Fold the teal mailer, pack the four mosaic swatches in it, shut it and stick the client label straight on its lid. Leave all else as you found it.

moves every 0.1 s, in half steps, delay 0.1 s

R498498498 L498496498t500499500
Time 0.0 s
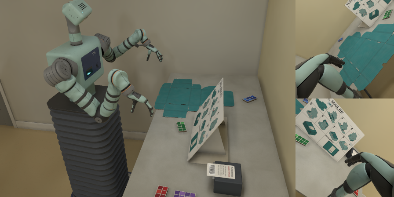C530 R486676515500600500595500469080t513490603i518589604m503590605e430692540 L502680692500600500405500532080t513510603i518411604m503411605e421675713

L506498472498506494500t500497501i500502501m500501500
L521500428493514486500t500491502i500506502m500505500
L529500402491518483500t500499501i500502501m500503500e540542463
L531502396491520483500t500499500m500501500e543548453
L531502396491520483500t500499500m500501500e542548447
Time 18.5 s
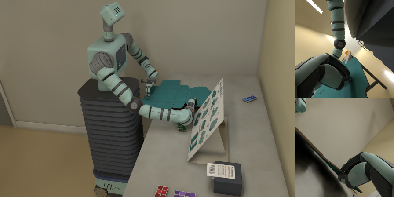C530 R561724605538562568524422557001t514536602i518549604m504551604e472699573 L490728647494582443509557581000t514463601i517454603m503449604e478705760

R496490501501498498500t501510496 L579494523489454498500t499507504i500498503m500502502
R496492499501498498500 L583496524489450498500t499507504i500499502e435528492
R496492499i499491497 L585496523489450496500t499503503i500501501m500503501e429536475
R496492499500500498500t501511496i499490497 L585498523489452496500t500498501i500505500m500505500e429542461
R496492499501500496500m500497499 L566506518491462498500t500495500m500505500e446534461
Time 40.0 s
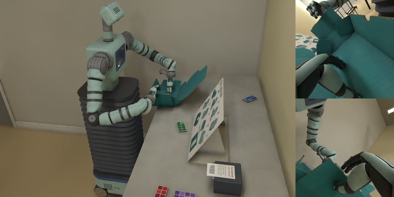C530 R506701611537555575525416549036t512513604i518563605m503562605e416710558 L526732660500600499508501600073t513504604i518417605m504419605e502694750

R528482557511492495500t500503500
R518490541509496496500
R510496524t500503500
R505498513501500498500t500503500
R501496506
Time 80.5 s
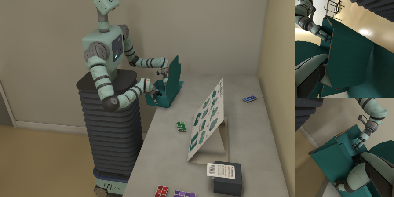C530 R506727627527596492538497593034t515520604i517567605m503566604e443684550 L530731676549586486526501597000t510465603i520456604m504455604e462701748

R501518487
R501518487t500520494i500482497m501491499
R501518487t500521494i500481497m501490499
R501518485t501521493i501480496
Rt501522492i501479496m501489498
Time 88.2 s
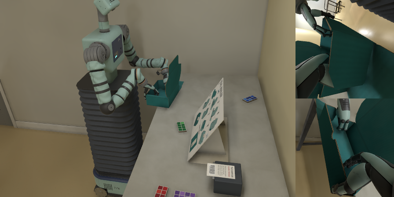C530 R493725636493599492597509523055t513509605i518572606m504581605e431705579 L530731675549586486526501597000t510466603i520456604m504455604e462702749

Rt500507499i500496499m500494500
Rt500508498i500495499m499493499
Rt500509499i500495500m499492500
Rt500506499i500496500m499493500
Rt500504500
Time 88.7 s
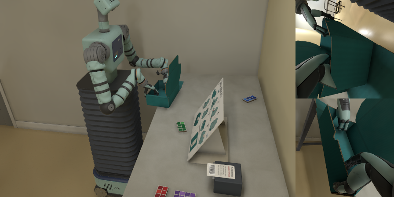C530 R493725636493599492597509523042t513515604i518565605m504575605e431705579 L530731675549586486526501597000t510466603i520456604m504455604e462702749

Rt500502500m500496500
Rt499501500i500501500
R503500497500504500500t499501500
R503502495498512500500t499498500i500503500
R501502494498520499500t499497500i500504500m500497500
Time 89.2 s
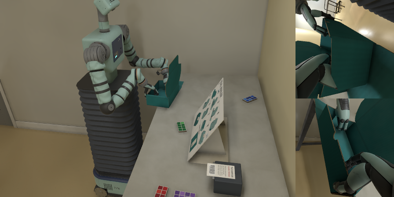C530 R493725636493599492597509521040t513515605i518564605m504571605e431705579 L530731675549586486526501597000t510466603i520456604m504455604e462702749

R501502494498522499500t499497500
R501502494498516500500t499497500m499496500
hold
Rm499496500
hold
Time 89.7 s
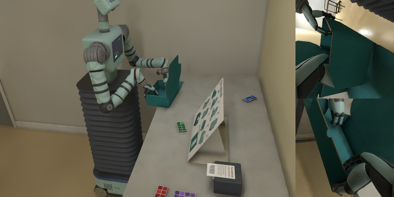C530 R493726635492599492599509508045t513510605i518567605m504569606e428707584 L530731676549586486526501597000t510466603i520456604m504455604e462702749

Rm499496499
R499498496498508500500t500503499i500499500m500498499
R498500492496520499500t500507499i500496500m500497499
R500502492496522499500t500509499i500494500
R501500494t500507500i500496500
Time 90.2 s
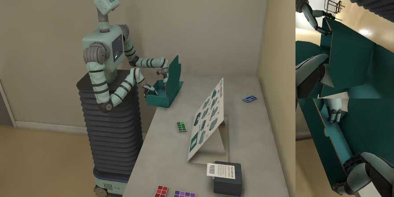C530 R493726634492599491600508498041t513513604i518565605m504568605e427707587 L530731676549586486526501597000t510466603i520456604m504455604e462702749

Rt500505500m499496500e501500498
Rt500503500m499497500
Rt500502500i500501500
Rt500501500i500502500
R501500496500510500500
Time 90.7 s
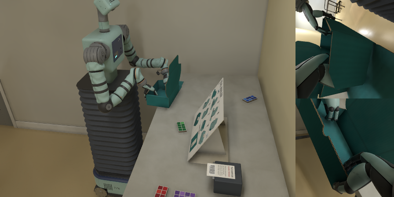C530 R492726634492599490600508496039t513514604i518563605m504568605e426708589 L530731676549586486526501597000t510466603i520456604m504455604e462702749

R501502494498524499500t499500500i500502500
R501502494496524499500t499499500i500502500
Rm499498500
R499500494498504500500m499497500
hold
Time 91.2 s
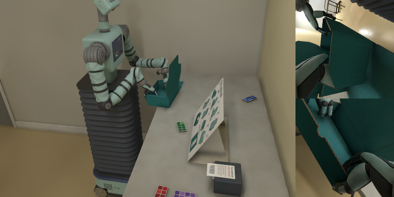C530 R493726634491599490598507482041t513513605i518565605m505568606e424709594 L530731676549586486526501597000t510465603i520456604m504455604e462702749

Rm498496499
Rm498495499
R497500495500494502500t500494500i500506500m497501499
R490496492503482503500t500493500i500507500m497503499
R487496489505470505500t500495500i500505500e504492448
R490496484508460506500t500496500i500503500m497501500e514484427
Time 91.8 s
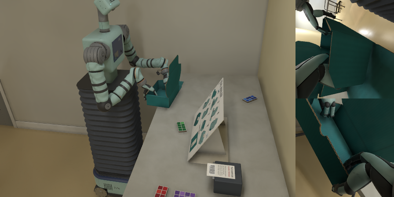C530 R491726634491599490599508489049t512509605i518570605m505572605e424708592 L530731676549586486526501597000t510466603i520456604m504455604e462702749

R496498482509456504500i500502500m497499500e518476416
R500498482509454504500
R502498481507452504500t501500500m498497500
R504498481507452503500
R506500482506452501500t500502500i500498500m500499500
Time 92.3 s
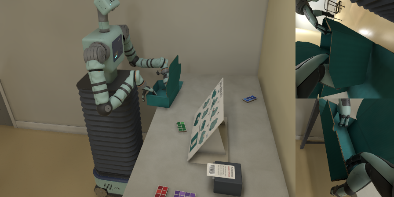C530 R490725630491599493594511531056t513505605i518573605m502575605e429702570 L530731676549586486526501597000t510466603i520456604m504455604e462702749

R509500484504454501500t500506500i500495500m501498500
R509500488502458500500t500511500i500492500m501497500
R510500491501462496500t501515499i500490500m501495500
R513502493501464494500t500509499i500495500m500496500
R513502493499466494500t500505499i500497500
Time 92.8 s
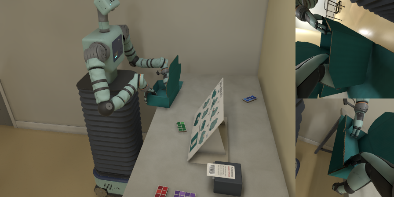C530 R492726627495600492573509567041t513515605i518565605m504572605e434692556 L530731675549586486526501597000t510466603i520456604m504455604e462702749

R513502493499468494500t500504499i500495499m500494499
R513502495498474492500t499494501i499500500m500493500
R516502496498480490500t499496501m500496500
R517504494498482490500t499500500i500498500m500501500
R517504494500482490500t501508499i500495500m500501500
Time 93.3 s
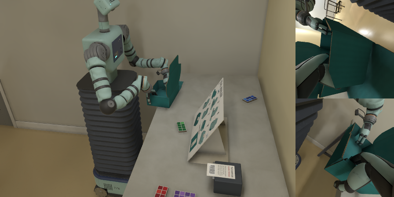C530 R496727626505599490553506584035t513517604i517564605m504566605e438687552 L530731676549586486526501597000t510466603i520456604m504455604e462702749

R518504496500484490500t501513497i500491498m500498499
R516504498498486490500t501510498i500492499m500498500
R516504498498490490500t501509498i500492499m500497500
R516504496500494490500t500503499i500495499m500499500
R516504496500496490500t500503499i499495499m500499500
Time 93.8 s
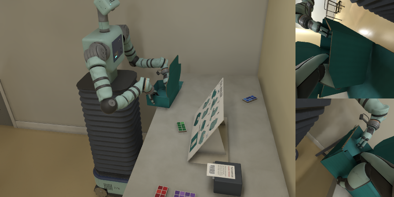C530 R501728625516598490541502591019t514530602i518558605m504565605e440686551 L530731676549586486526501597000t510466603i520456604m504455604e462702749

R516504496498496490500t500503499i499495499
R516504496498498490500t500507498i499492498m500495499
R514504499498498492500
R510502500t500508498
R508502500t500509498i500493499m500498500
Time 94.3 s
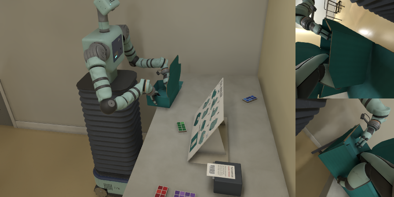C530 R504729624525596490538500592015t514530602i517555604m504560604e439687552 L530731675549586486526501597000t510466603i520456604m504456604e462702749

Rt500510497
R506502501t500511497m500498500
hold
hold
R506502501t500511496
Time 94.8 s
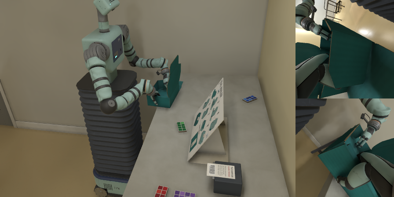C530 R505729624526596490538500592013t514530603i518554604m504557604e439687552 L530731675549586486526501597000t510466603i520456604m504456604e462702749

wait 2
R506502501500498500500t500514495i500491498m500498500
Rt501521491i499487496m500496499
R508502498500498500500t501522490i499486495
R508504500500496500500t501523489i499485495m500495499
R508502500
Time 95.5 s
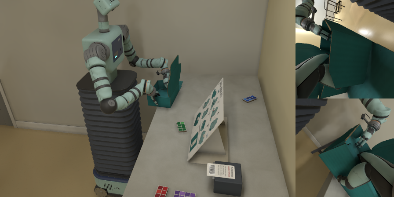C530 R505729623526596490536500593009t514532602i518553604m504555603e440686551 L530731675549586486526501597000t510466603i520456604m504456604e462702749

Rm500497499
R507502503500498500500
hold
hold
Lt504482492i497510495m500504498
Lt501494498i499503499m500501500
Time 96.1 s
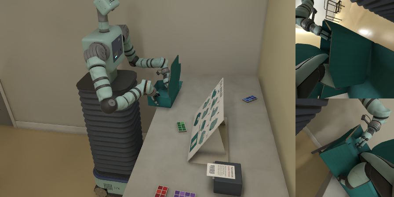C530 R506729623527596491535499594007t514533602i518552605m504554603e440685551 L530731675549586486525501597000t510466603i519456604m504456604e462702749

Lt500501500i501500500m500499500
Lt501501500i501499500m500499500
Lt500501500i501497500m500498500
Lt500500499i501496501m500497500
Lt501504500i502491502m500494501
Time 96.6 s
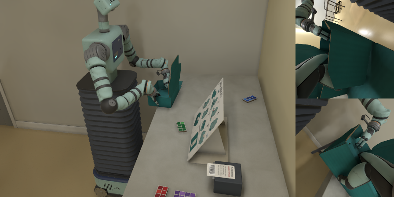C530 R506729623527596491535499594007t514533602i518552605m504554603e440685551 L530731675549586486526501597002t510470604i518457603m504454604e462702748

Lt502508500i501485502m500491501
Lt503509501i501482503m500492501
Lt502505501i501480504
Li500479504
Li500478504
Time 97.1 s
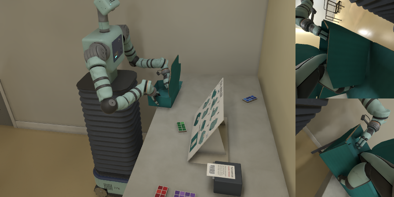C530 R506729623527596490535500594007t513533602i518552605m504554603e440685551 L530732676549586487526500597017t512478604i518452602m504444605e462702749

L501502496500500502500t502501500i500477504m500498500
R503502503500500502500 L502480483501504506500i501478503
L502454473502508508500t501502500i501480502m500497500e545492490
Rt503521490i499485494m500495499 L503434479504506509500t500501500i501502500e554484496
L502426489505504511500t499502500i500510500m500497500e559476505
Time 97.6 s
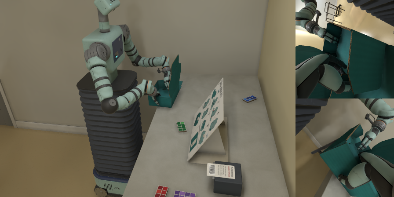C530 R507730623526596491535499594006t513534602i518552605m504554603e441685551 L530725672544589486529501596034t513480605i518426606m504442605e467701748

L499424494503502514500t499502500i500512499e561470508
L499428496503500512500e557468507
L500456498502500508500
L500484500
hold
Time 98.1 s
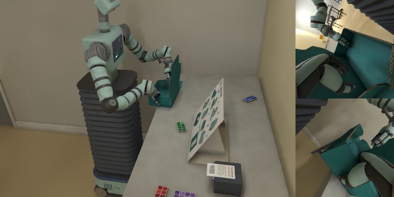C530 R507730623526596491535499594005t513535602i517552605m504554604e441685551 L530710670535593489530500595031t513482605i518439605m504439605e481694749

L499498502
hold
hold
hold
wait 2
R504502493500496500500 L496492519497494513500
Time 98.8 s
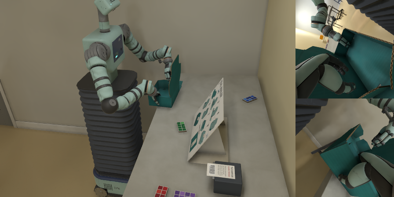C530 R507730623526596491535499594005t513535602i517552605m504554604e441685551 L530709671535593488530500595031t513483605i518439605m504439605e481693749

R510502483500492500500 L496488536492488527500
R513502478500490500500 L497486542491488531500
R515502476500488500500 L499484541491488531500m500499500
R515502474498490500500 L499484539491486531500
R513502476498490500500t502518491i500484494m500494497 L497488540491486531500t500501500i500499500e490488527
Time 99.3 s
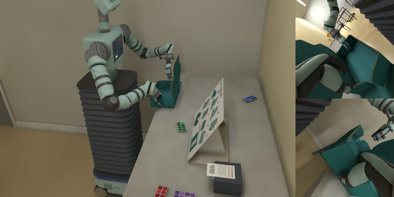C530 R510730619527596493527499596004t513537601i517552605m504554604e443681548 L529707680513598484518514597031t513483605i518439605m504439605e481689757

R512502481499492496500 L492492545487488524500e471498525
R509504486498496492500t502516492i499485494m500495498 L492500553481488515500
R504504491497498488500t502514494i499486496m500496499 L490508562473486508500
R501506496496498484500t501510496i499490497m500497499 L487516567470486503500m500499500
R501506498496500482500t500504499i500497499m500499499 L485518569469486501500
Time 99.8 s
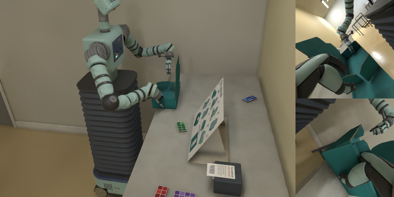C530 R513730615534594494521499598004t513536602i518552605m503554604e443678546 L526707695500594465502535594032t512483605i518438605m504438605e470689765

R503506497496500482500t500500499i501500500m500500499 L488518562471488500500
Ri501500500 L492510537484492500500
Rt500502499
Rm500499500 L501500498
Rt499495502i499498500m500503502
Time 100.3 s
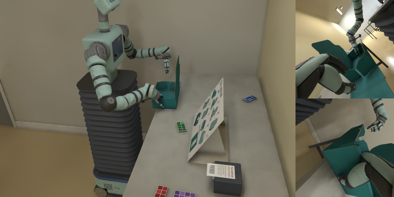C530 R514730615542590492521499598007t514534602i519553605m503554603e440681546 L524710705503587450495550587033t512483605i518438605m504437605e456692767

R499508496t499499501i499495499m500501502
R499512496t500502499i499494498m500500501
R499518496t499494502i499500500m500497501
R499520496m500497500
R500494498500500500500t500493502i500502501
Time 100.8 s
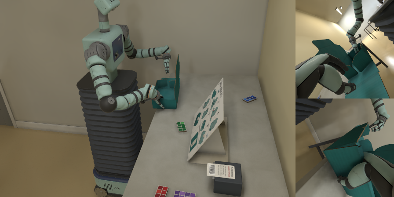C530 R514731616542590492521499598010t513529604i517550604m503554605e440681547 L524710705503587451495549587033t512483605i518438605m504437605e456692767

Rt500497500i500504501
hold
Rt500502499i500501500
Ri501500500
R496500499i500499500
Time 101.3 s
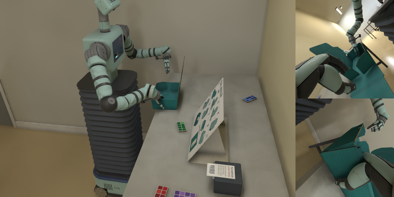C530 R514730615542590492521499598017t512524604i517554606m503553605e440681547 L525710705503587451495549587033t512483605i518438605m504437605e456692767

R495508497500500498500t500502500
R493514497t501503500
R493516497500500498500i500499500
R495520497i501499500m501499500
R497522495m500499500
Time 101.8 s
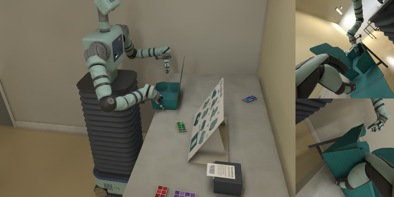C530 R514731616543590492522499598016t512524605i517553605m503553605e439681547 L524710705503587451495549587033t512483605i518438605m504437605e456692767

R497524495t501504499
Rt501505499
Rt502505499
Rt502506499
hold
Rt502507499i502500501
hold
Rt502507498
Ri503500501
R497526495t502508498
Ri503501500
hold
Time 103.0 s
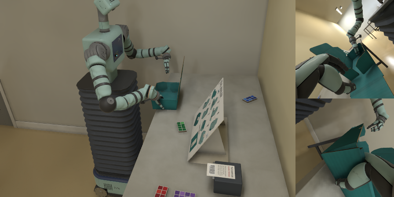C530 R514731616543590493522498598016t512524605i517552605m503553605e439681547 L524710705503587451495549587033t512483605i518438605m504437605e456692767

Rt502509498
Ri503501501
Rt502509498m500501500
R495524495t502510498
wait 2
R490510494500500518500t502510497m500499500
R486498493502502534500t501507499i502501501m500497500
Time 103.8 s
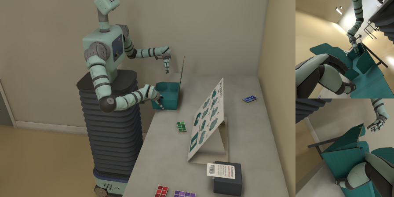C530 R514731615541591492522498597016t513525605i518553605m503554605e439682547 L524710705503587451495549587033t512483605i518438605m504437605e456692767

R489498496501500524500t501507498i500497499m500497499
R495500497502500510500t500512496i498490497m500495498
R496502499t501519493i498485495m501493497
R496502499t503524489i499484493m501492496
Rt503520491i500489495
